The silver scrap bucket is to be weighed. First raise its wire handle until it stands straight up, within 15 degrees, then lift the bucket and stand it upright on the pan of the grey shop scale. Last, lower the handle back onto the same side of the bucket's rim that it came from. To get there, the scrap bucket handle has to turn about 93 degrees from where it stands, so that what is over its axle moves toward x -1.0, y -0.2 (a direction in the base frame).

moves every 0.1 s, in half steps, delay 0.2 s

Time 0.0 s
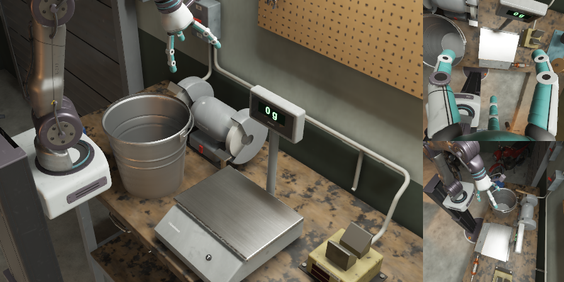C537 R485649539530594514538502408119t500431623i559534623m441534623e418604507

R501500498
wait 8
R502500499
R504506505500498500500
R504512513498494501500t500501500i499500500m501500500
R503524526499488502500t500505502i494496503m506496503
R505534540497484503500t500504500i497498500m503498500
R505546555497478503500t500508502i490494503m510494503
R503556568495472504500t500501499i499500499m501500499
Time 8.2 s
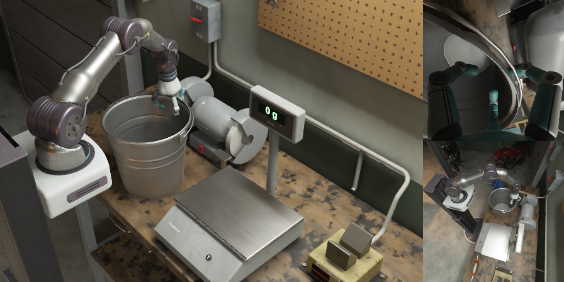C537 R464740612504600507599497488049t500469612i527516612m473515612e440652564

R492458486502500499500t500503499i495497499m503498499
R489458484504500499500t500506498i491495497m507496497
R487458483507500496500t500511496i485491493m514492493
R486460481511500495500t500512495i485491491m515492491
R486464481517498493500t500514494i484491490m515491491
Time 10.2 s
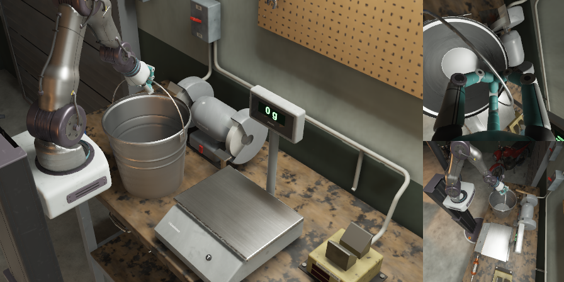C537 R448708593525579556597479486000t500493612i506503612m494503611e424613536

R503500497500500500500
R504500499
hold
R501498498
R501496496
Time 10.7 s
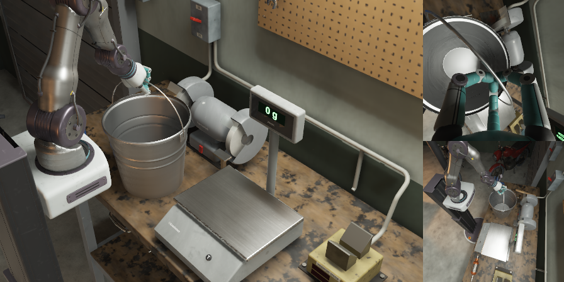C537 R447707591525578557597479486000t500494612i506503612m495503611e423612535

R502490493
R504484493502500499500
R505474490502502499500
R509466487504504499500
R513454486506506498500t500508494i490494492m510494492
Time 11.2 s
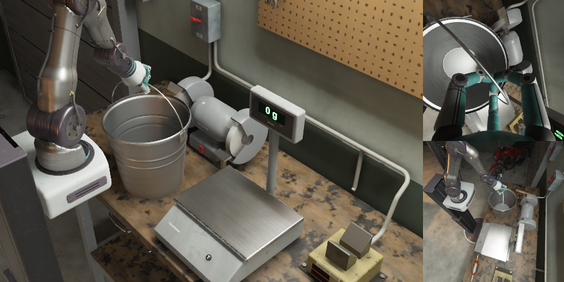C537 R447705590526578558597479486000t500494612i506503612m495503611e422611533

R514440477506508498500t500513488i484491484m516491484
R518432470506510500500t500516485i480489478m520489479
R525426464506514500500
R531424462507518502500i481489479
R536420458507520502500t500515486
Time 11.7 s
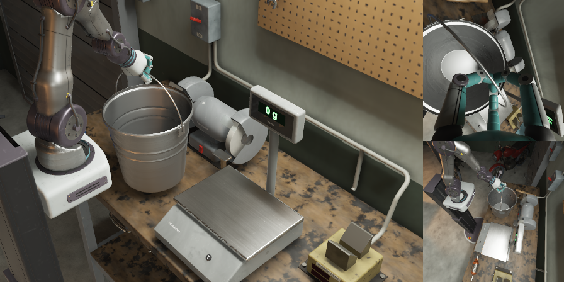C537 R450693586530575559595479478000t500496611i504502611m495503611e418606522

R541420453507524502500
R545418447507526504500
R550420444507530504500
R553426439507532504500
R555434436508536506500
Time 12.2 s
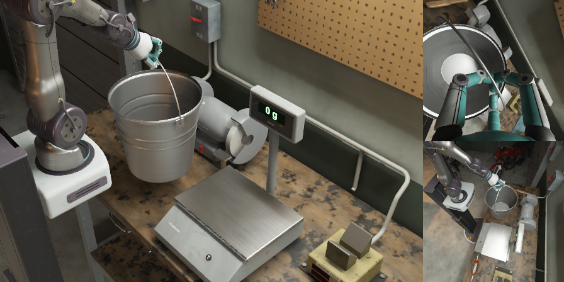C537 R460674576540572557589483459000t500496611i504502611m495503611e410603505

R555440432508538506500
R557450430508538506500
R556460426508540506500
R555470424508540506500
R556478421508540506500
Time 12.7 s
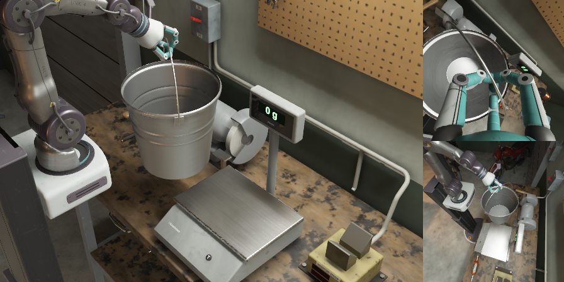C537 R473660561552571547573491432000t500496611i504502611m495503611e403603498

R558490421506540505500
R558502421506538505500
R559510423505536503500
R558516425504534501500
R555522430504530501500
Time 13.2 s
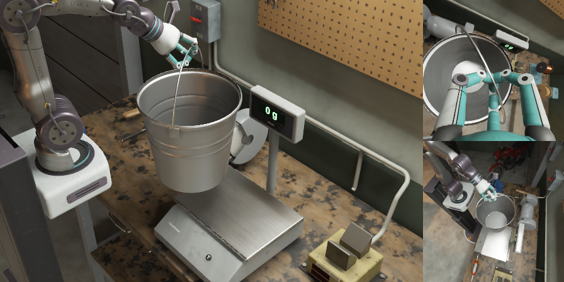C537 R487658543562571532547499412000t500496611i504502611m495503611e402603499

R550526436502526501500
R547528441502524499500
R543528448502520499500
R535526457502516499500
R531524464500512500500
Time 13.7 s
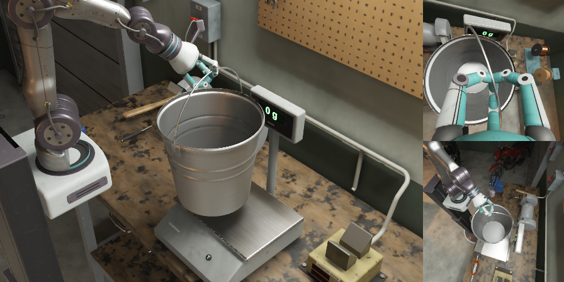C537 R499664528568571519525502403000t500496611i504502611m495503611e409603503

R525520472500510500500
R519516478
R512510484500504500500
R507504490
R502500493502502499500
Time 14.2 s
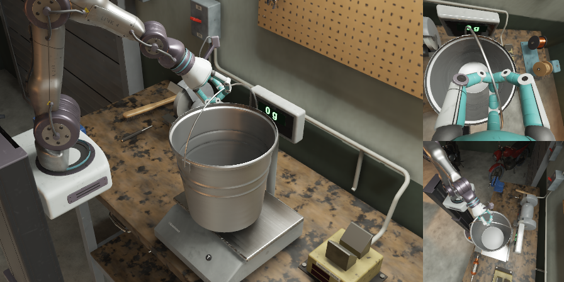C537 R507671522569571513517502401000t500496611i504502611m495503611e417603504

hold
hold
R498494499500500500500
hold
hold
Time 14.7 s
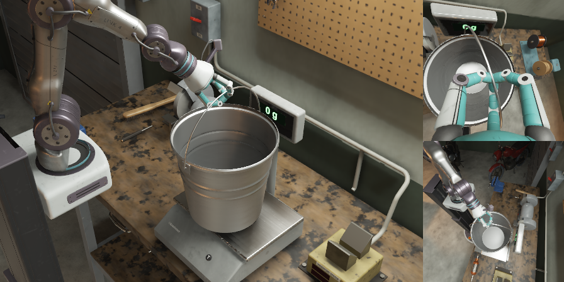C537 R508672521570571513516502401000t500496611i504502611m495503611e419604504

hold
hold
R496496501
hold
hold
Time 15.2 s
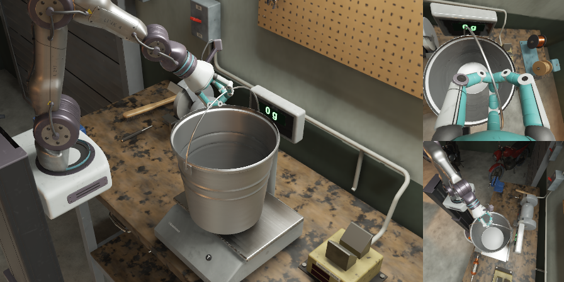C537 R508672521570571512516502401000t500496611i504502611m495503611e419604504

hold
R498498501
R501502502
R503508503500498500500
R503514503
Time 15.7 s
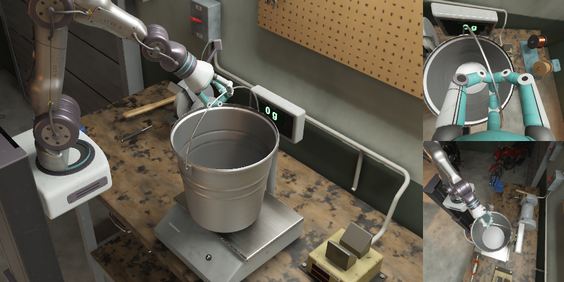C537 R508672521570571513516502401000t500496611i504502611m495503611e419604504

R504520505
R503520503
R501520504
R498516501
R498514501
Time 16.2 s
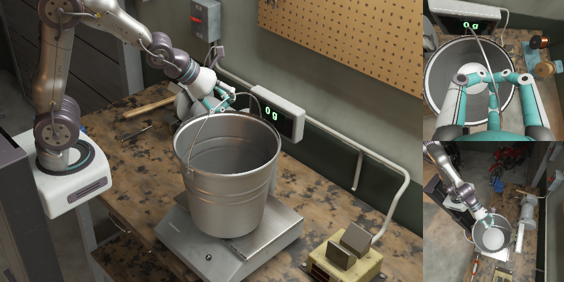C537 R509677522569571513517502401000t500496611i504502611m495503611e423604505

R496512499
R496512499501500502500
R500512500
R504510499
hold
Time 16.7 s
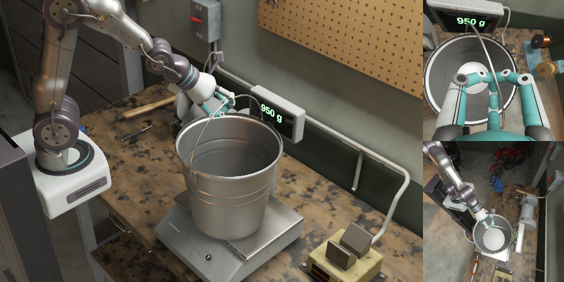C537 R509681522569571514517502401000t500496611i504502611m495503611e426605506

hold
hold
hold
Rt500514488i483490482m518490482
Rt500509492i487493488m513492488
R502500499t500505495i493496493m508495493
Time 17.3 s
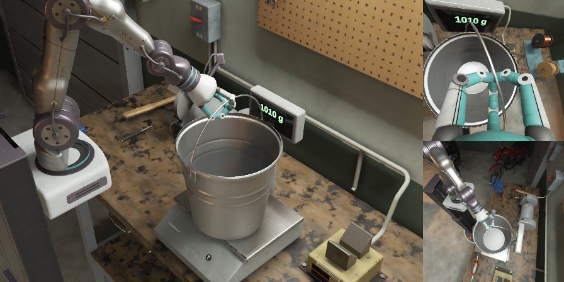C537 R509682522569571514517502401000t500495611i504503611m495503611e427605506

Rt500501498i498499498m502499498
Rt500501498i499499498
Rt500501498
hold
R503500497
R508502491500504500500
R516504483502508501500
R523506472507516504500
R525508466512524507500
R524510462515528508500t500500499i500500499m501500499
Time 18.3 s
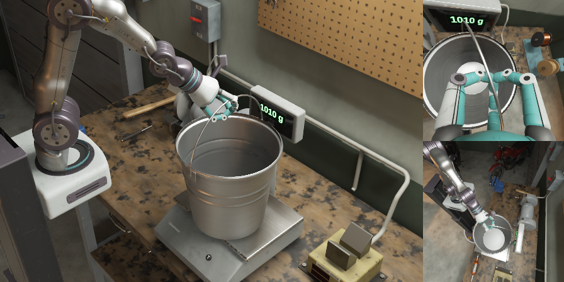C537 R511682520569571512513504401000t500494611i505503611m495503611e428606506

R519512463515528508500t500495500i504503500m496502500
R513516465515526508500t500492500i508504500m493504501
R509516466513526509500
R507518467513524511500t500492500i508504501m492504501
R506520469511522509500t500494500m494503500
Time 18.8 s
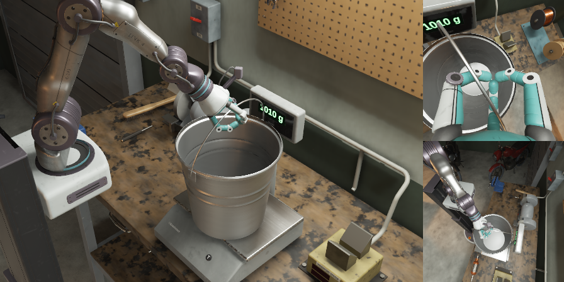C537 R516686512566575506490517402009t500488611i510506611m491505611e433607505

R502524470511522509500t500494500i506503500m494503500
R500526471511522509500t500495500i505503500m495503500
R498526471511522509500t500495500i505503500m495503500
R499526473511522509500t500496500i504502500m495503500
R497526476511522509500t500494501i505503500m495503500
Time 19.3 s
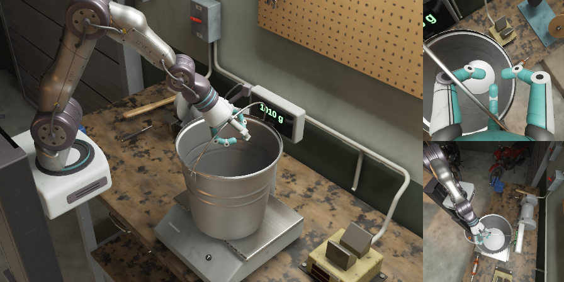C537 R516691505560580501469525408028t500479611i518510611m482510611e438609503

R498528478511522509500t500496500
R498528478511522509500t500494501i505503500m495503500
R498528480510520507500t500496500
R499530482508518506500t500496501i504502501m496502501
R499532484507516504500t500498500i502501500
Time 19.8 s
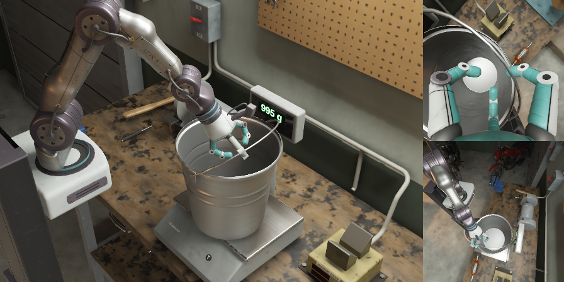C537 R516698500553585499450530419043t500472612i524514611m476514611e443611502

R500526485505512503500
R501520489
R500510494501502502500
hold
R500498500500500500500
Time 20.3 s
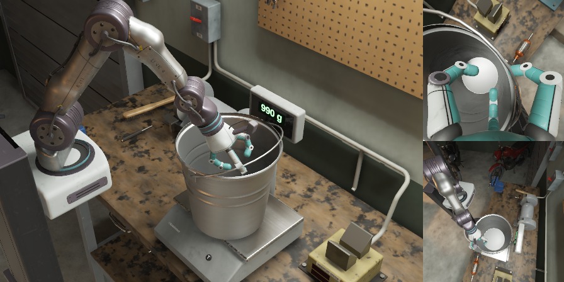C537 R516705497550586497441532425049t500469612i527516612m473515612e448614500

R500498500
hold
hold
R501506498
R500512494500502500500
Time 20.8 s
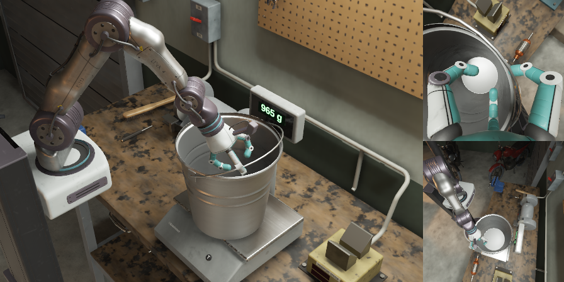C537 R516705497550587497441531425049t500469612i527516612m473515612e448614500

R502518491
R502522491500502500500
R500528494
R499532496t500498502i503502504m497502503
R499528498t500497502i504502504
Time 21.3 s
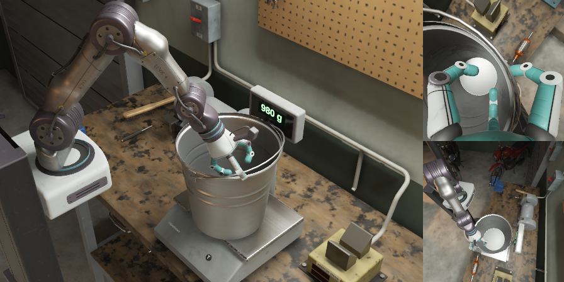C537 R516709495550587497440531426049t500469612i527516612m473515612e450616499

R501522498t500497503i506504507m495503505
R501514496500502500500t500494506i506503506m495503505
R500508494t500496505
R499500496t500492507i504502505m495503506
R499496498t500496503i501501502m497501503
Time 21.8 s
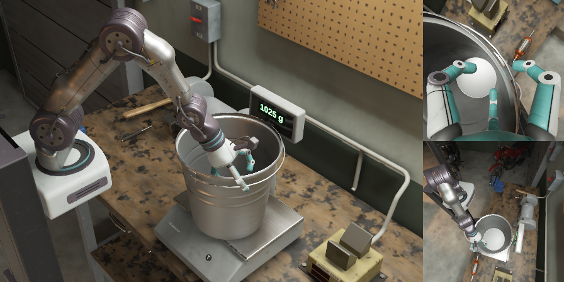C537 R516715494550587496440531427063t500464617i535520619m467519618e455619499

R499490498t500495503i502501502m496502503
R499486498t500498501
R500474500t500495501i503502501m497502501
R500462500t500496501i503502501m497502501
R500450500
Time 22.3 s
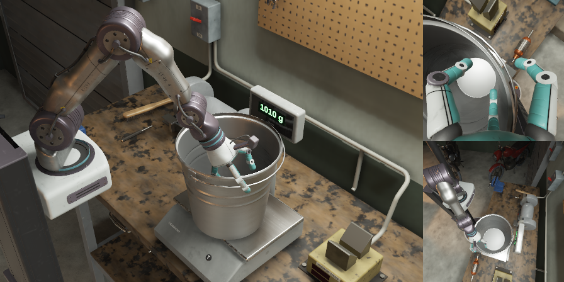C537 R516713494550587496440531427074t500457623i538522623m462522623e454619499

R499446498t500497500i503502500m498501500
R500444500
R500442500t500497500i503502500m497502500
R496438501499500498500
R492434500500500494500t500496500i503502500m496502500
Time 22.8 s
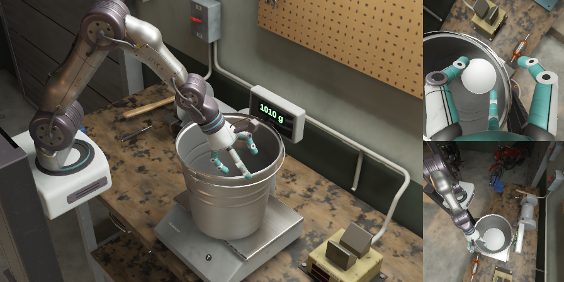C537 R516700494550587496440531427083t500452623i542524623m459524623e446614499

R484430501499500488500
R473430501499500482500t500496500i503502500m497502500
R463434502497500476500
R459440503499500473500t500497500i503501500m498501500
R468456503498500478500
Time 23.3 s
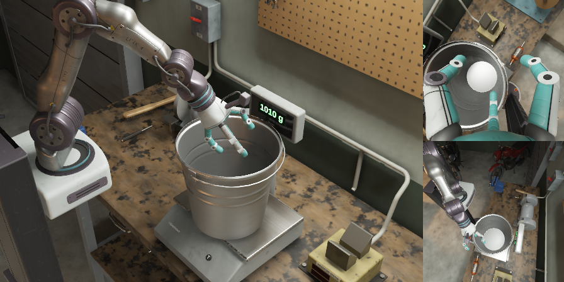C537 R512683494558581495443537427092t500447623i546526624m454526623e433607500

R478472502500500485500t500499500
R492488500500500492500
hold
hold
hold
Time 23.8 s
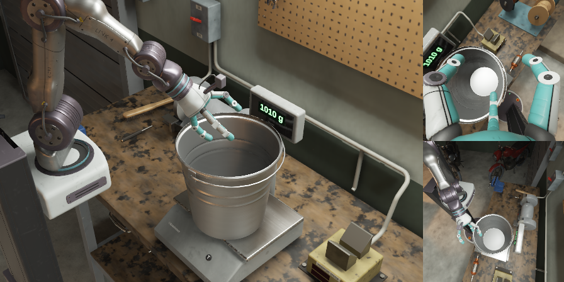C537 R506675495570572494449544426096t500445623i547527624m453527623e419604502

hold
hold
hold
hold
hold
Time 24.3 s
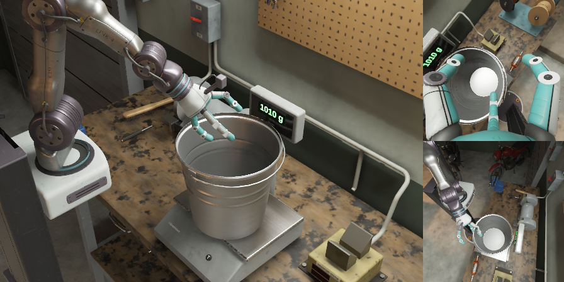C537 R506675495570572494449544426096t500445623i548527624m453527623e419604502

hold
hold
hold
hold
hold
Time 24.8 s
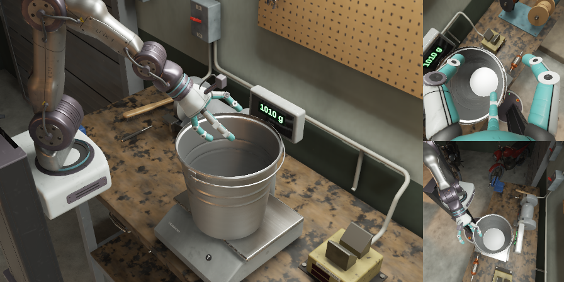C537 R506675495569572494449544426096t500445623i548527624m453527623e419604502

done
